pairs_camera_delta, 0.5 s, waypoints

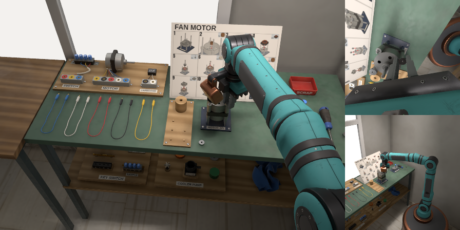R 197 -44 1041, 1 67 75, 48 65 -59, 20. Camera 882, -1 -67 -75

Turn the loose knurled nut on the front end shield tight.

position x=-1 y=+0 z=+0 rotation rx=+0.8 ry=+49.6 rz=+55.6 grip=-20
